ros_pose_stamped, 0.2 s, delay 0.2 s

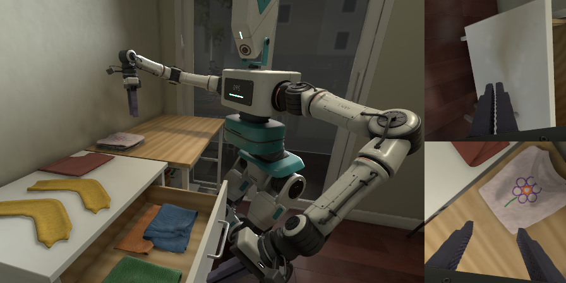R 516 -325 932, 0 10 -99, 2 -99 -10, 75. L 474 416 661, 51 -47 -72, 54 -48 69, 4. Base. Camera 671 737 1163, -46 -82 -34, -88 48 3
right_pose: {position: {x: 0.5159, y: -0.3245, z: 0.9317}, orientation: {x: -0.999, y: -0.011, z: -0.003, w: 0.051}}
right_gripper: {position: 0.0745}
left_pose: {position: {x: 0.4736, y: 0.4161, z: 0.6609}, orientation: {x: 0.847, y: 0.378, z: 0.150, w: 0.341}}
left_gripper: {position: 0.0044}
base: {forward: 0.0000, left: 0.0000, turn_left: 0.000}

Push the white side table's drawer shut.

right_pose: {position: {x: 0.5158, y: -0.3247, z: 0.9317}, orientation: {x: -0.999, y: -0.012, z: -0.003, w: 0.051}}
left_pose: {position: {x: 0.4746, y: 0.4154, z: 0.6592}, orientation: {x: 0.848, y: 0.378, z: 0.151, w: 0.340}}
left_gripper: {position: 0.0072}
base: {forward: -0.0001, left: 0.0000, turn_left: 0.000}
